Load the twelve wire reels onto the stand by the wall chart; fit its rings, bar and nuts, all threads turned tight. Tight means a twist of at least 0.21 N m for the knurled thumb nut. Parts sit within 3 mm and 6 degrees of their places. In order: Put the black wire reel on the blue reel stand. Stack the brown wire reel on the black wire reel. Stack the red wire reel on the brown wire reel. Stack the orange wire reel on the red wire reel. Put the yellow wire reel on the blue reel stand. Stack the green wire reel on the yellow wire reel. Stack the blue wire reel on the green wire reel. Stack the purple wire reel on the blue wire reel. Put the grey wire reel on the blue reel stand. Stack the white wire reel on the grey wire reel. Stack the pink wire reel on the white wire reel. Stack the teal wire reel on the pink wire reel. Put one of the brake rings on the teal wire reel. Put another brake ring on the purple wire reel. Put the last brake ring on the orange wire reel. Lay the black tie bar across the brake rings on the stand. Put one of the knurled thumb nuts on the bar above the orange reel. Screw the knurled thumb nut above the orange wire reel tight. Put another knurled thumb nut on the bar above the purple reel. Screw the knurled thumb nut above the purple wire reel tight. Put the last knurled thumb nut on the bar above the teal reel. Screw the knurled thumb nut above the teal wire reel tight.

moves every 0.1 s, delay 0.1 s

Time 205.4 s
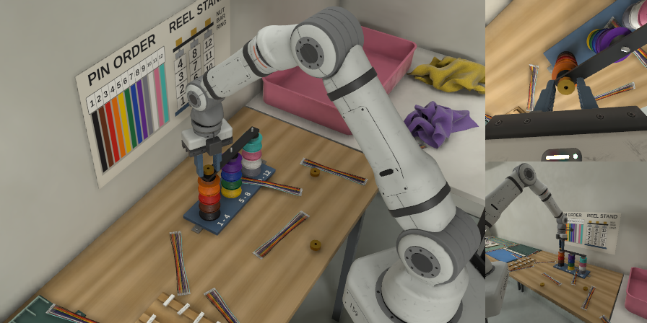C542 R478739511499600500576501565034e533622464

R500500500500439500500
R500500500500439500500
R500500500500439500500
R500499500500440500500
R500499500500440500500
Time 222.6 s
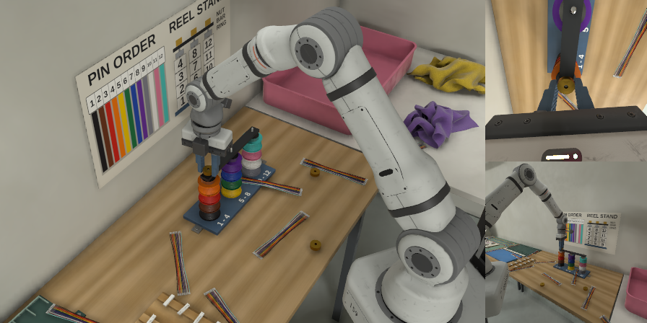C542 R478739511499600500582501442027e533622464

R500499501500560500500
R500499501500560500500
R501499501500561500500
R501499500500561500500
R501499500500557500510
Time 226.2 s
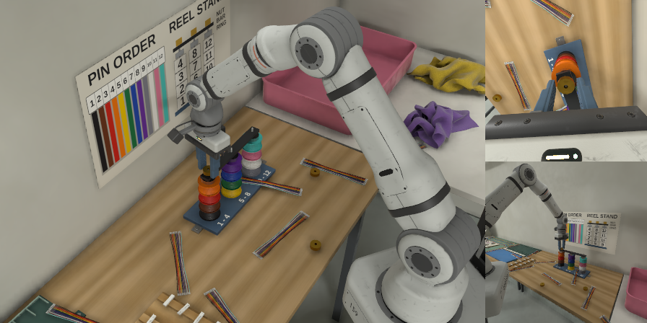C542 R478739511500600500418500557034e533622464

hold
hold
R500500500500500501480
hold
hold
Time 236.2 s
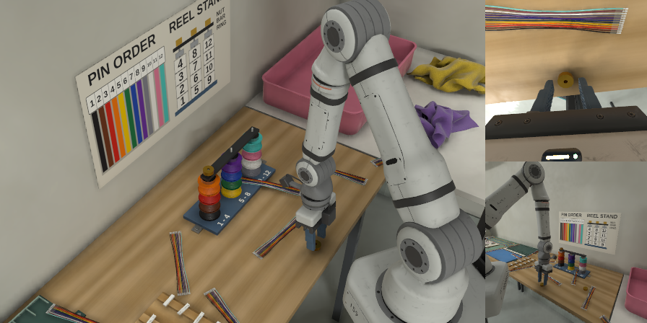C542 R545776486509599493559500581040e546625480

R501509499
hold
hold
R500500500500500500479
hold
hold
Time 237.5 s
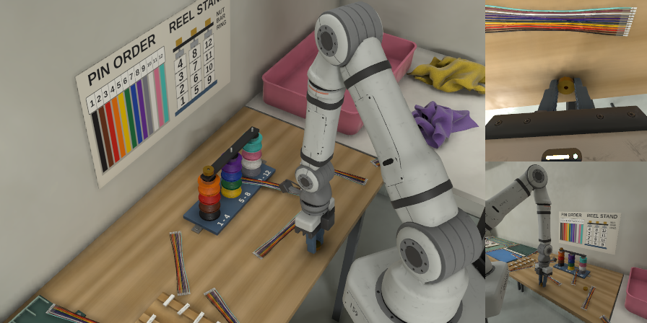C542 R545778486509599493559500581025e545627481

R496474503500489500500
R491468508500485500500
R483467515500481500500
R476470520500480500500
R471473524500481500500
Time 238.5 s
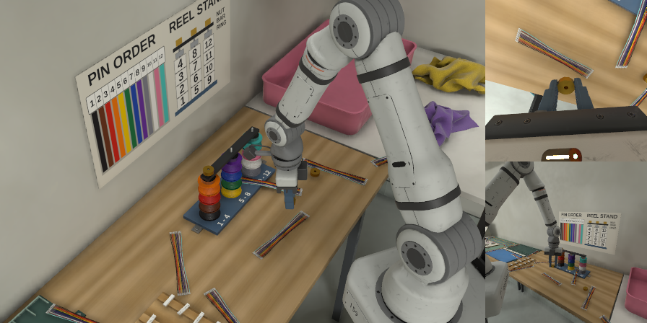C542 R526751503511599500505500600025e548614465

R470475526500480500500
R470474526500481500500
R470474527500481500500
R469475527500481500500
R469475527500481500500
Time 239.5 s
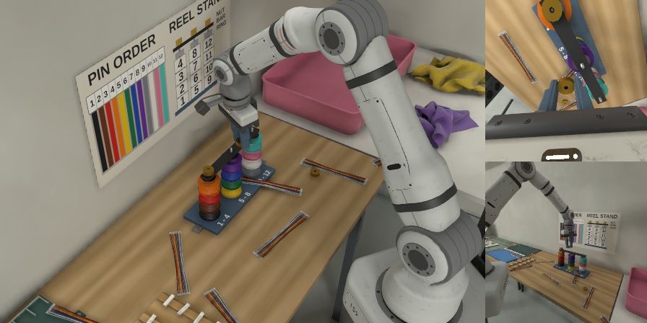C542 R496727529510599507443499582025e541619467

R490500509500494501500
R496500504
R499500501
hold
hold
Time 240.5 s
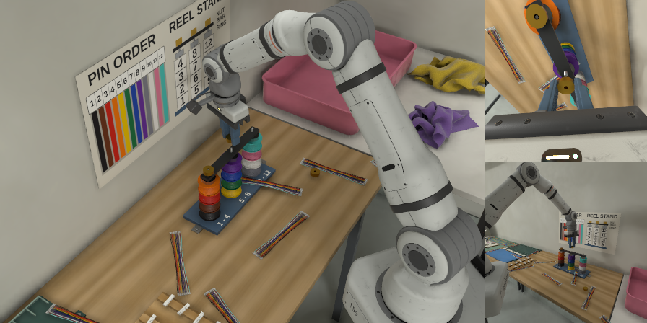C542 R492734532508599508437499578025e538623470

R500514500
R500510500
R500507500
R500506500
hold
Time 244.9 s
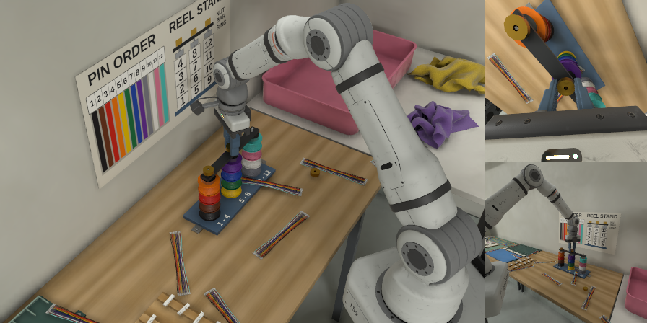C542 R492739532499600500476500597025e539625474

R499499500500557500500
R499499500500557500500
R499499500500557500500
R499499501500558500500
R499499501500558500500
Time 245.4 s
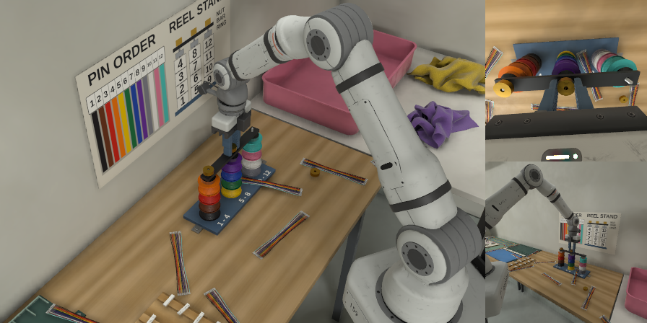C542 R492739532499600501568500573025e539625474

R499499501500557500500
R499499501500557500500
R500499501500557500500
R500499501500557500500
R500499501499557500500
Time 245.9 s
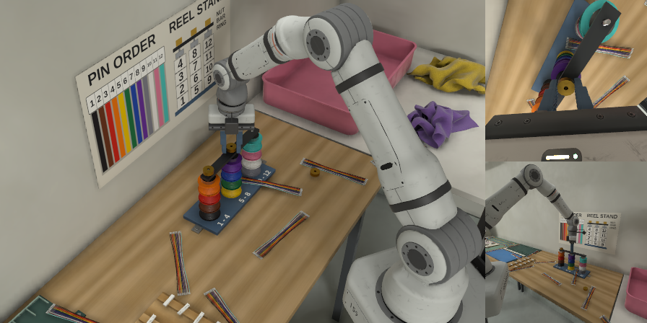C542 R492739532499600501599501484025e539625474

R500499501499558500500
R500499501500558500500
R500499501500557500500
R500499501500557500500
R500499501500558500500
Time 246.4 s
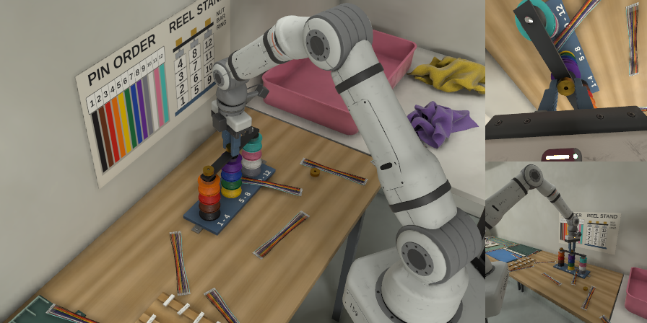C542 R492739532499600500540501409025e539625474

R500499500500558500500
R500499500500557500500
R500499500500553500510
R500499500500535500509
R500499500500515500500
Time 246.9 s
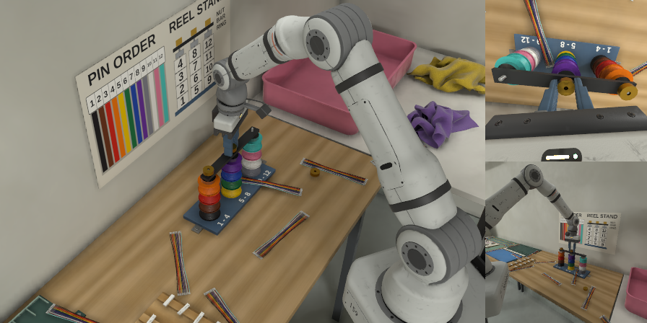C542 R492739532499600501449500414025e539625474

hold
hold
hold
R501500500500477500500
R501500500500454500500
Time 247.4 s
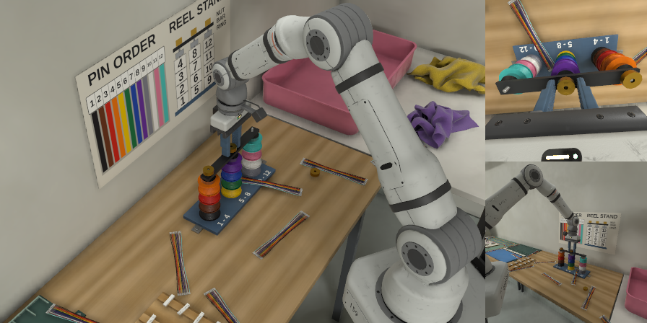C542 R492739532499600501452500412034e539625474

R500499500500440500500
R500499500500440500500
R500500500500439500500
R500500500500439500500
R500500500500439500500
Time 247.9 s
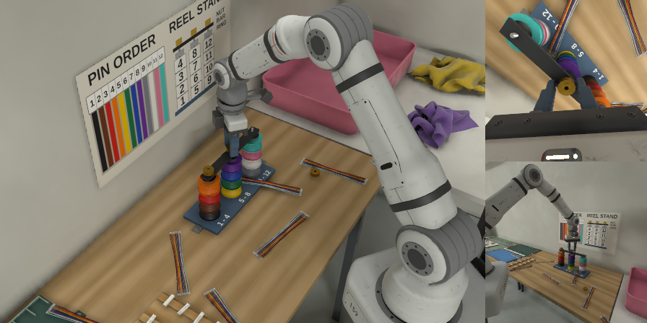C542 R492739532499600501560501420034e539625474

R500500500500440500500
R500500500500440500500
R500500500500439500500
R500500500500439500500
R500500500500439500500
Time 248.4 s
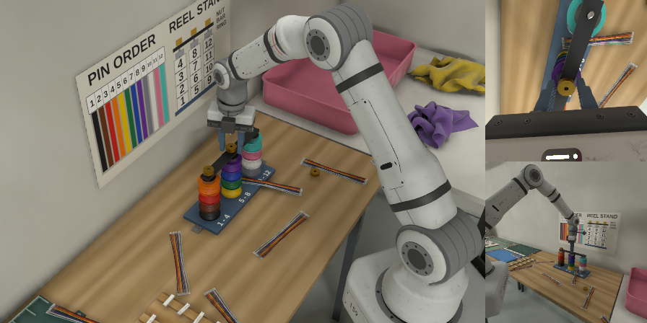C542 R492739532499600500600501501034e539625474

R500500500500440500500
R500499500500440500500
R500499500500439500500
R500499500500439500500
R500500500500439500500
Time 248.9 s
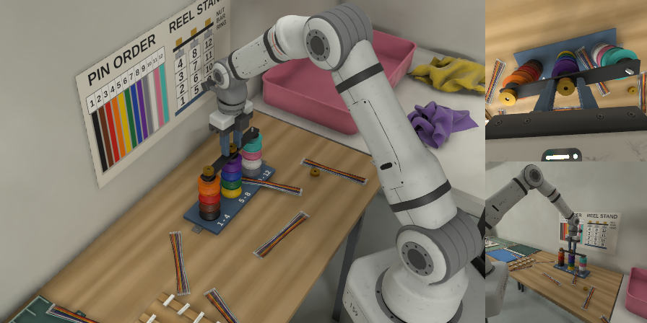C542 R492739532499600500549500587034e539625474

R500500500501440500500
R500500500500440500500
R500500499500439500500
R500500500500439500500
R500500500500439500500
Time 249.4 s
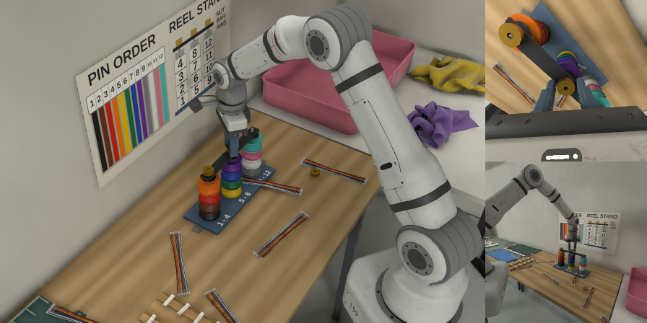C542 R492739532500600500440499580034e539625474

R500499500500440500500
R500500500500440500500
R500500500500440501500
R500500500500443501500
R500500500500462500500
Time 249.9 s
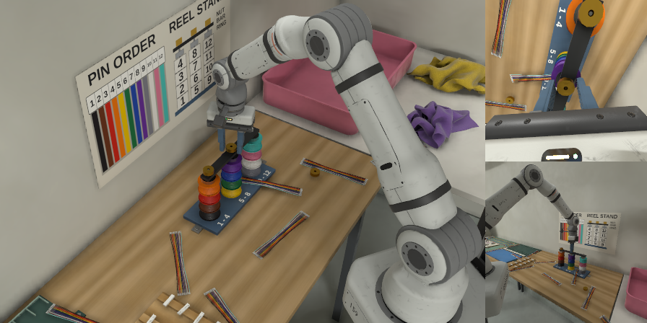C542 R492739532499600500400499493034e539625474

hold
hold
R500499500500500500485
hold
hold
hold
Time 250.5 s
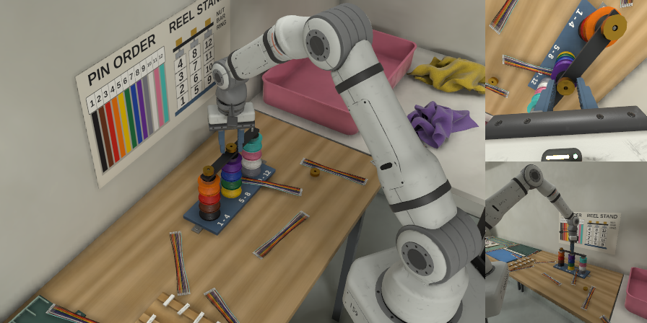C542 R492739532500600501401500486026e539625474

hold
hold
R500500500500504500500
R500500500500523500500
R500500500500545500500
R500500500500558500500
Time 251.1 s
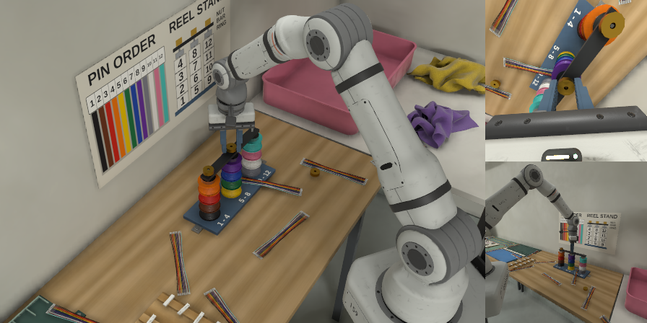C542 R492739532500600500400500506026e539625474

R500500500500560500500
R500500500500561500500
R500500500500561500500
R500500500500561500500
R500500500500560500500
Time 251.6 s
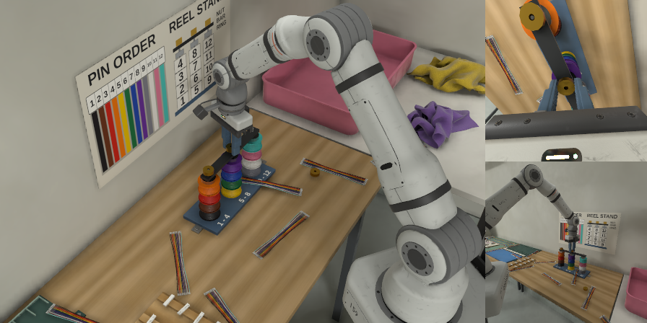C542 R492739532499600500455499589026e539625474

R500500500500560500500
R500500500500561500500
R500500500500561500500
R500500500500561500500
R500500500500560500500
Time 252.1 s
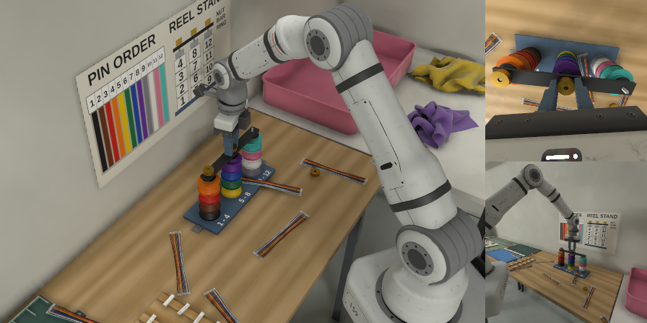C542 R492739532499600500555500584026e539625474

R500500500500561500500
R500500500500561500500
R500500500500561500500
R500500500500560500500
R500500500500560500500
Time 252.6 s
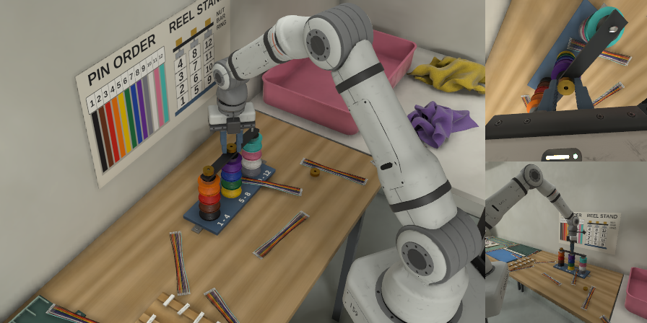C542 R492739532499600501600501495026e539625474

R500500500500561500500
R500500500499561500500
R500500500499561500500
R500500500500561500500
R500500500500561500500
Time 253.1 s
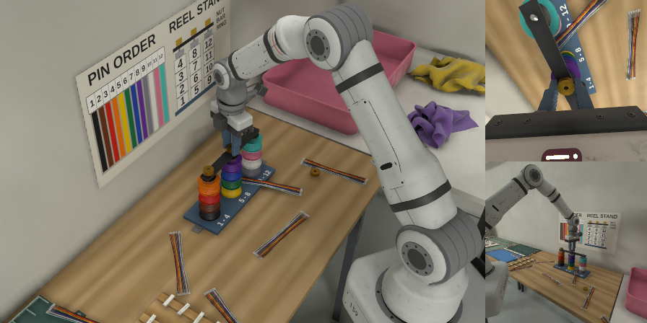C542 R492739532499600500545501411025e539625474

R500500500500560500500
R500500500500560500500
R500499500500557500510
R500499500500538500509
hold
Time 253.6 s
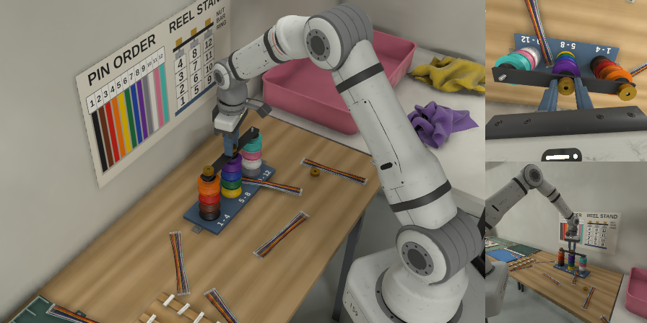C542 R492739532499600501446500416033e539625474

R500500500
R500500500500500500500
hold
R500500500
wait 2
R500500500500477500500
R500500500500453500500
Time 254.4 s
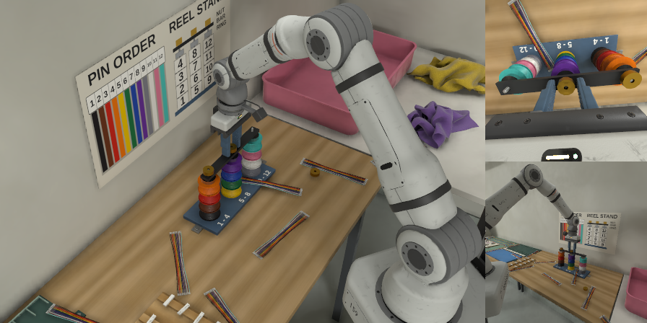C542 R492739532499600501445500416034e539625474

R500500500500440500500
R500500500500440500500
R500499500500440500500
R500499500500439500500
R500500500500439500500
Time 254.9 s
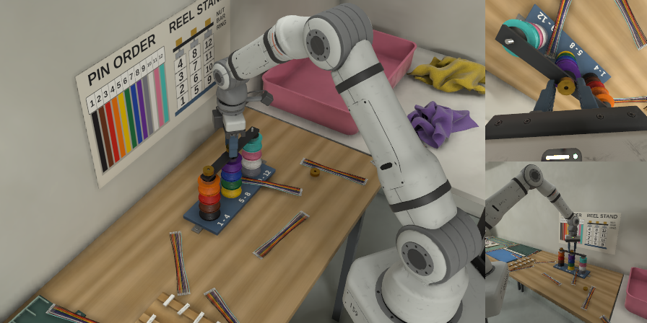C542 R492739532499600500542501409034e539625474

R500500500500439500500
R500500500500440500500
R500500500500440500500
R500500500500439500500
R500500500500439500500
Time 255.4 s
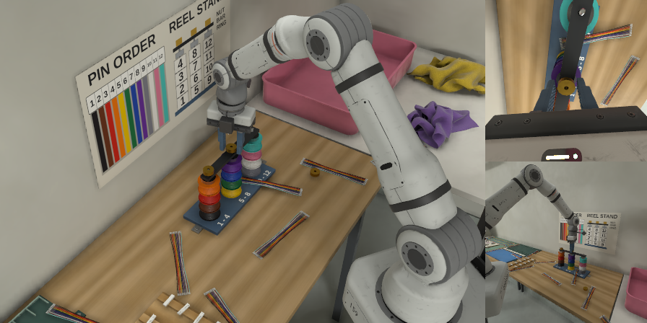C542 R492739532499600500600501491034e539625474

R500499500500439500500
R500500500500440500500
R500500500500440500500
R500500500500440500500
R500499500500439500500
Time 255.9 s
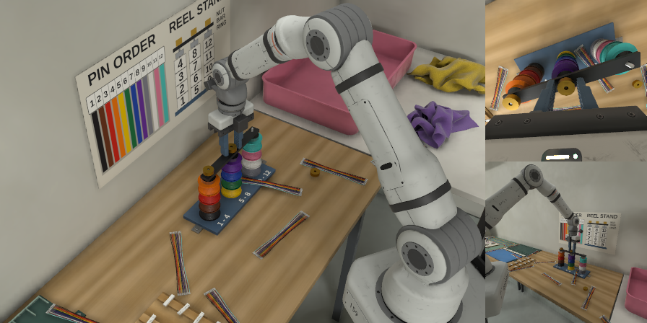C542 R492739532499600500558500582034e539625474

R500499500500439500500
R500500500500439500500
R500500500500439500500
R500500500500440500500
R500500500500440500500
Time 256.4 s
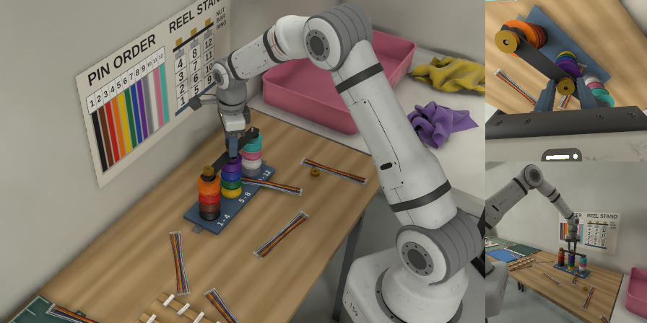C542 R492739532500600500458499591034e539625474

R500500500500439500500
R500500500500439500500
R500500500500439500500
R500500500500443500500
R500500500500463501500
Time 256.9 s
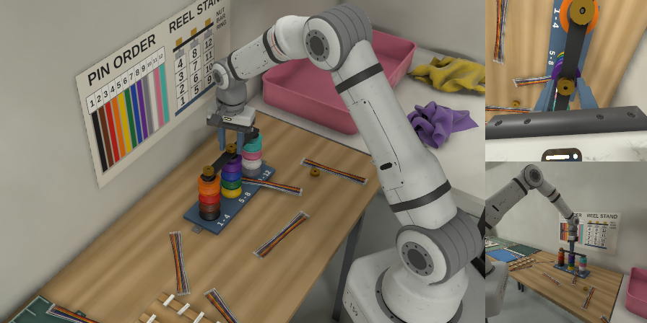C542 R492739532500600501400500509034e539625474

R500500500500485501500
hold
R500499500500500500485
hold
hold
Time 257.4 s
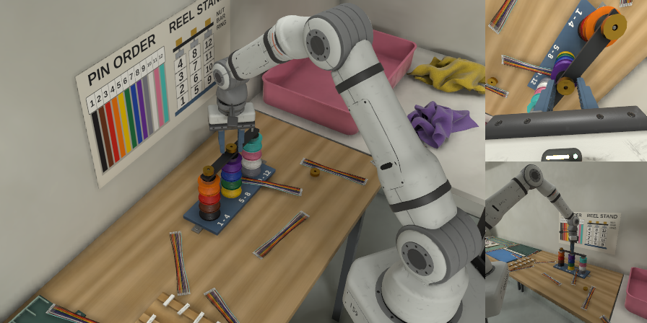C542 R492739532499600501401499486028e539625474

R500500500
R500500500500504500500
R500500500500523500500
R500500500500545500500
R500500500500558500500
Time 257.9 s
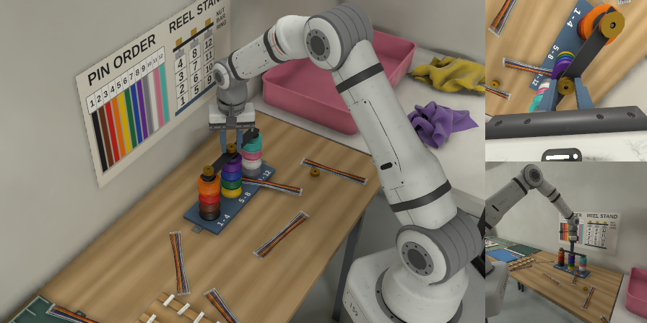C542 R492739532499600501400499506026e539625474

R500500500500560500500
R500500500500560500500
R500500500500561500500
R499500500500561500500
R499500500500561500500
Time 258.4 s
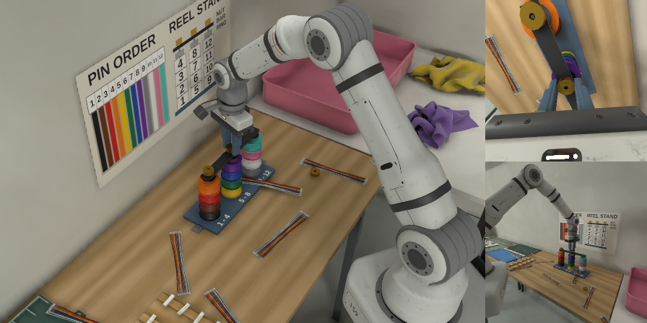C542 R492739532499600501455499589026e539625474

R499500500500560500500
R499500500500560500500
R499500500500561500500
R499500500500561500500
R499500500500561500500
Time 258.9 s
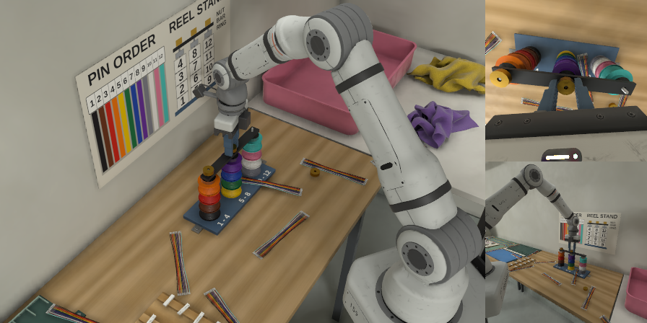C542 R492739532500600501563500578026e539625474

R499500501500561500500
R499500501500561500500
R499500501500560500500
R500500501500560500500
R500500501500561500500
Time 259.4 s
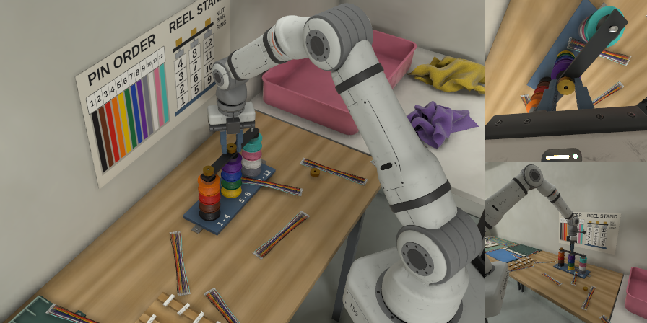C542 R492739532500600500600500495026e539625474

R500499501500561500500
R500499501500561500500
R500499501500561500500
R500499501500561500500
R500499501500560500500
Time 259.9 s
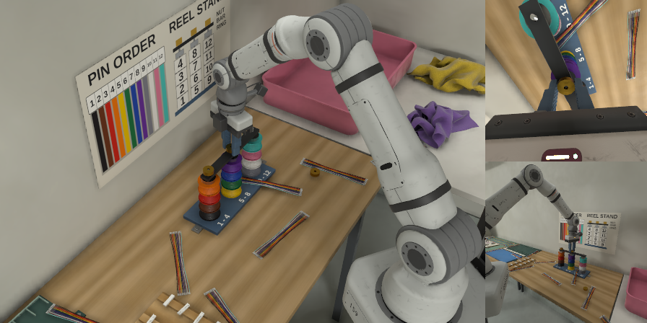C542 R492739532499600500545501411026e539625474

R500499500500560500500
R500499500500561500500
R500499500500557500510
R500499500500537500508
R500499500500516500500
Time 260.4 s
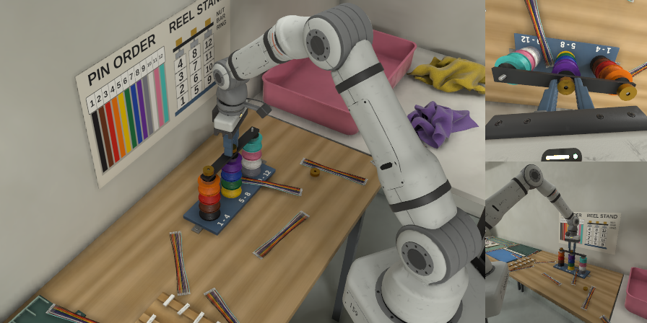C542 R492739532499600501449500414028e539625474

hold
hold
hold
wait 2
R500500500500477500500
R500500500500453500500
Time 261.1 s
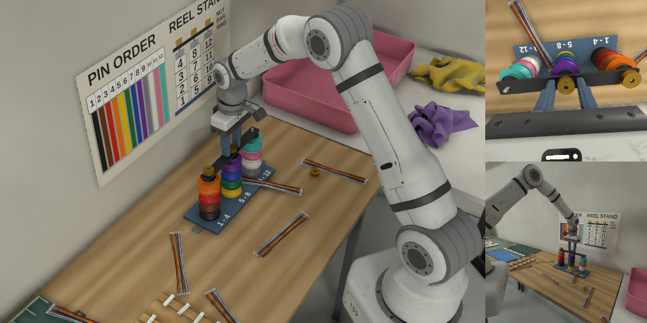C542 R492739532499600501445500416034e539625474

R500500500500440500500
R500500500500440500500
R500500500500440500500
R500500500500439500500
R500500500500439500500
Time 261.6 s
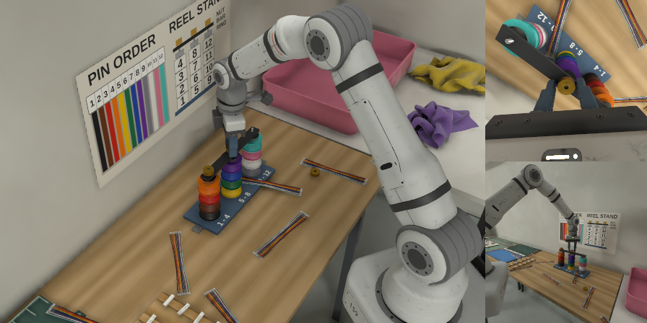C542 R492739532499600500542501409034e539625474

R500500500500439500500
R500499500500440500500
R500499500500440500500
R500499500500439500500
R500500500500439500500
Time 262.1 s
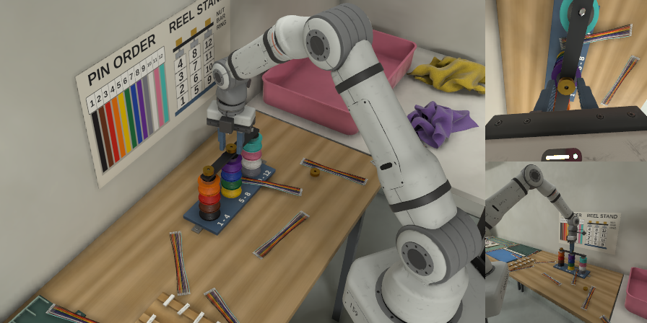C542 R492739532499600500600501491034e539625474

R500500500500439500500
R500500500500440500500
R500500500500440500500
R500500500500439500500
R500500500500439500500
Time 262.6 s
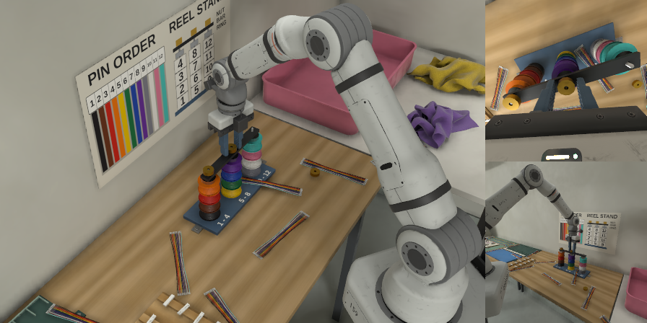C542 R492739532499600500558500582034e539625474

R500500500500439500500
R500500500500440500500
R500500500500440500500
R500500500500439500500
R500499500500439500500
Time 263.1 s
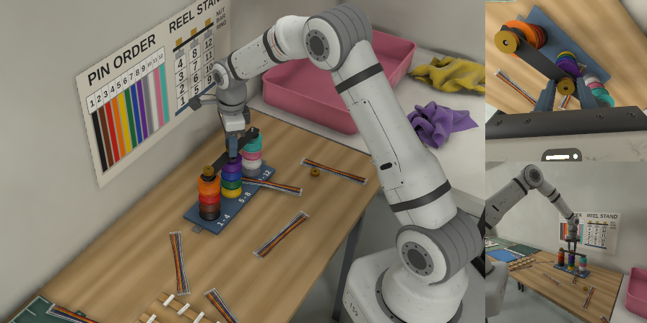C542 R492739532500600500458499591034e539625474

R500499500500439500500
R500500500500440500500
R500500500500440500500
R500500500500443500500
R500499500500462501500
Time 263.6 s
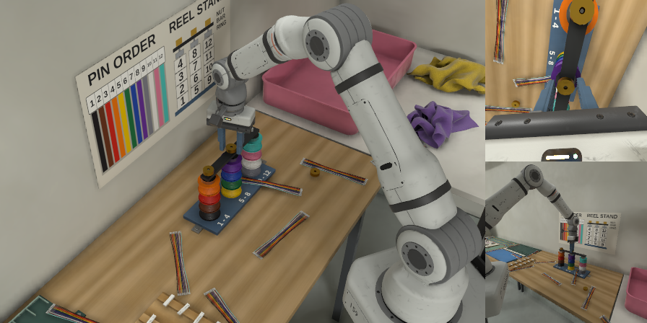C542 R492739532500600501400500510034e539625474

R501500500
hold
R500500500500500500485
hold
hold
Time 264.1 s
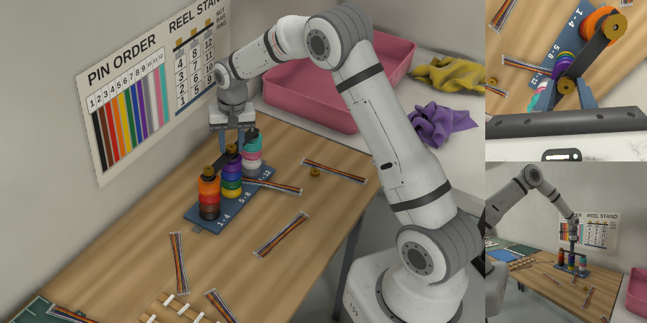C542 R492739532499600501401499486034e539625474

hold
hold
hold
R500500500500504500492
R500500500500523500500
R500500500500545500500
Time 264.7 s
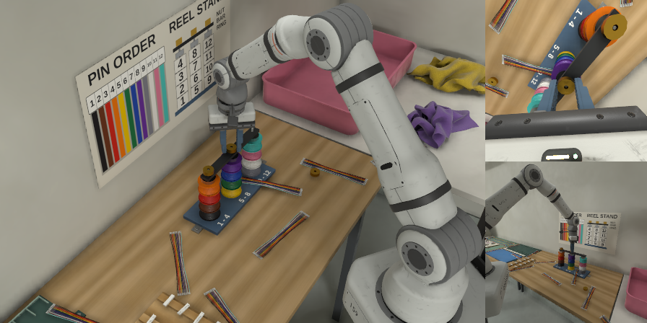C542 R492739532499600501400499490027e539625474

R500500500500558500500
R500500500500560500500
R500500500500560500500
R499500500500561500500
R499500500500561500500
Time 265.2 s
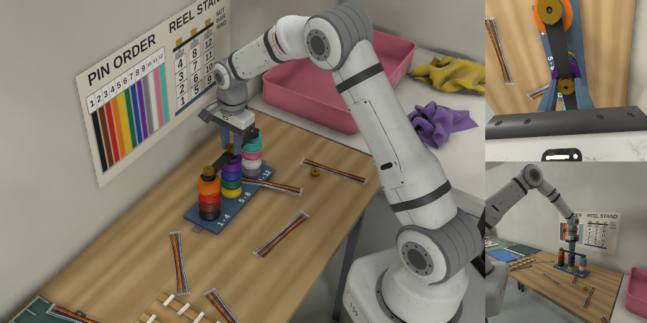C542 R492739532499600501437499577027e539625474

R499500500500561500500
R499500500499561500500
R499500500499561500500
R499500500500560500500
R499500500500560500500
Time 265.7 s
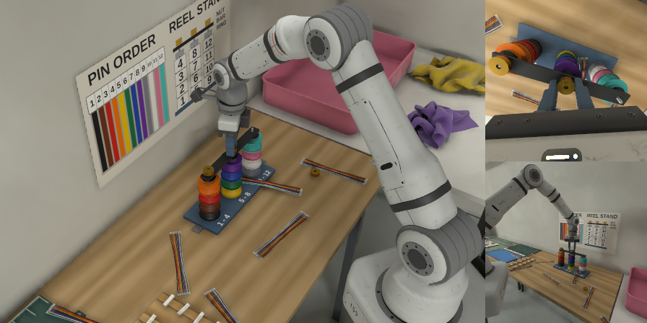C542 R492739532500600501536500593027e539625474

R499500500500561500500
R499500501500561500500
R499500501500561500500
R499500501500561500500
R500500501500561500500
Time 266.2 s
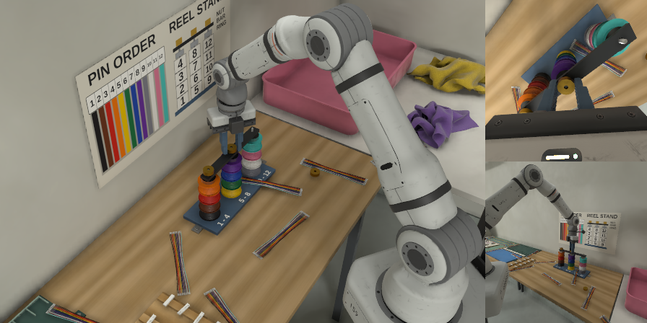C542 R492739532499600500600501505027e539625474

R500500501500560500500
R500500501500560500500
R500500501500561500500
R500499501500561500500
R500499501500561500500
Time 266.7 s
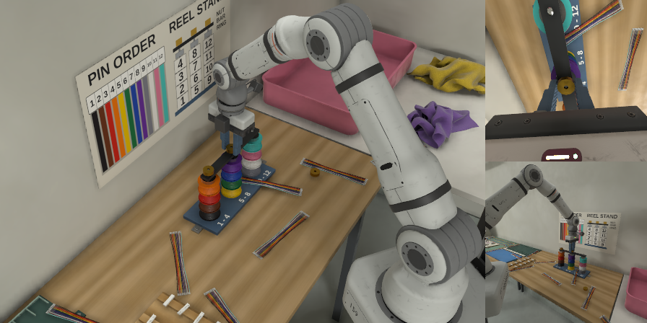C542 R492739532499600500563501422027e539625474

R500499501500560500500
R500499500500560500500
R500499500500561500500
R500499500500557500510
R500499500500538500507
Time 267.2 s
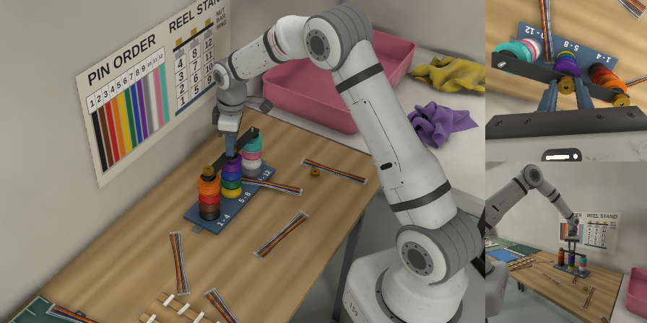C542 R492739532499600501456500410027e539625474

hold
hold
hold
hold
R500500500500477500500
R500500500500454500500
